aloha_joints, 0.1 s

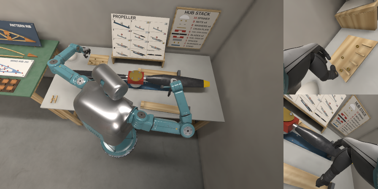R joints 76 69 -38 126 79 -90 35, 451 -289 293, 0 0 -100, 97 26 0, 96, tips 15 -22 118, 21 115 118, 4 117 120. L joints 116 97 -118 82 89 -42 2, 430 652 106, 0 -1 -100, -96 -27 0, 13, tips 17 -27 106, 17 -66 108, 7 -43 74. Torso joints 275. Base. Camera -155 -367 1199, 42 23 -88, 55 -83 4
[2.021, 1.687, -2.066, 1.424, 1.552, -0.727, 0.034, 0.13, 0.017, -0.027, 0.106, 0.017, -0.066, 0.108, 0.007, -0.043, 0.074, 1.328, 1.206, -0.664, 2.201, 1.376, -1.566, 0.618, 1.00, 0.015, -0.022, 0.118, 0.021, 0.115, 0.118, 0.004, 0.117, 0.120, 0.275, 0.000, 0.000, 0.000]

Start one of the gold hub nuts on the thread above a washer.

[1.921, 1.619, -2.167, 1.346, 1.562, -0.538, 0.140, 0.14, 0.017, -0.027, 0.107, 0.017, -0.066, 0.108, 0.007, -0.044, 0.074, 1.328, 1.206, -0.664, 2.201, 1.376, -1.565, 0.618, 1.00, 0.015, -0.023, 0.118, 0.021, 0.115, 0.118, 0.004, 0.117, 0.120, 0.275, 0.000, 0.000, 0.000]
